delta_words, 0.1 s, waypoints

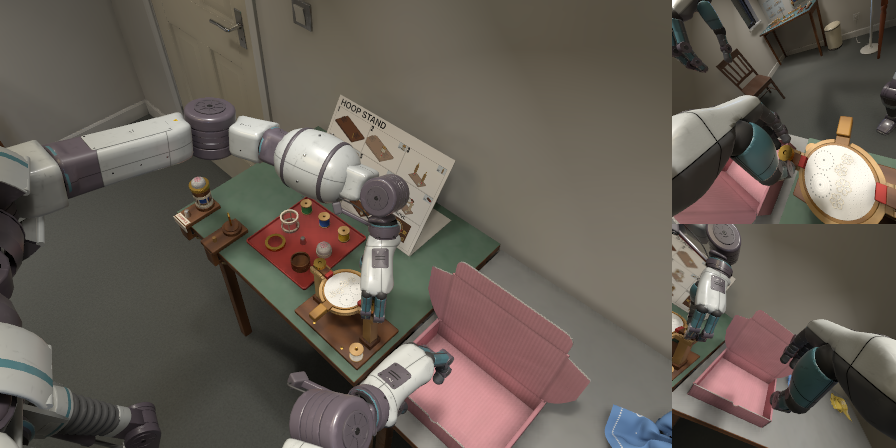R 111 840 370, 31 94 15, 70 -33 64, 56, tips 21 20 153, 30 96 155, 6 96 154. L 52 981 631, -2 100 1, 1 -1 100, 32, tips 21 -31 153, 33 -85 155, 9 -84 155. Base. Camera 1164, -2 75 66, 100 3 0

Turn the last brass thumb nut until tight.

R left 1 up 1 tipaway 0 close 1t500500500i500500500m500499500 L left 1 tipnear 1 ccw 38 tipright 1t500501500i500501500m500499500
